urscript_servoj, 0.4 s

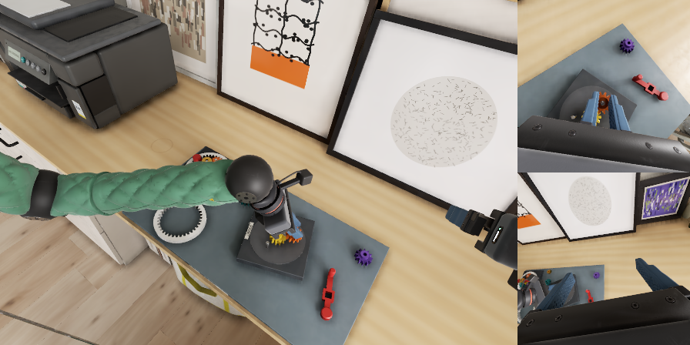R joints 8 79 -17 131 -128 48 38, 662 -407 358, 70 25 -67, 28 -96 -6, 110. L joints 21 14 -51 109 -161 80 14, 642 -127 90, 38 -35 -86, -68 -74 0, 19. Torso joints 844. Camera 294 -309 685, 52 44 -73, 68 -74 3
servoj([0.1454, 1.3760, -0.2994, 2.2876, -2.2371, 0.8344, 0.6568]) # right
rq_move(0) # right
servoj([0.3704, 0.2395, -0.8835, 1.9079, -2.8128, 1.4020, 0.2437]) # left
rq_move(212) # left
set_torso([0.844])

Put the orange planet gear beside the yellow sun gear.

servoj([0.1458, 1.3746, -0.3002, 2.2863, -2.2372, 0.8342, 0.6555]) # right
servoj([0.3660, 0.2367, -0.8849, 1.9005, -2.8225, 1.3966, 0.2500]) # left
rq_move(230) # left
